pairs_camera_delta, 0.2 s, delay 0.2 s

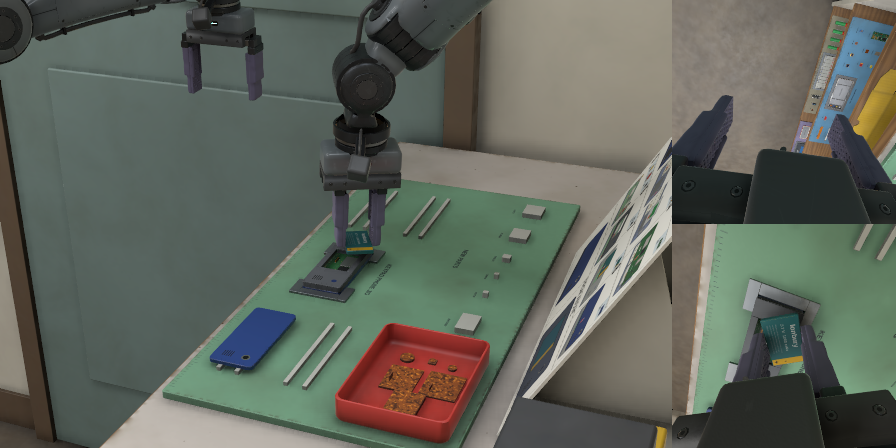R 27 12 1381, -2 88 47, 99 -4 13, 33. L -173 -213 1686, 2 90 43, 93 15 -34, 94. Base. Camera 661, -2 -90 -43

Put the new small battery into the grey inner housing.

R: position x=-21 y=+8 z=-11 rotation rx=-2.3 ry=+26.8 rz=+11.2 grip=-2 | L: position x=+0 y=+0 z=+0 | base forward=+0 left=+0 turn_left=+0.0
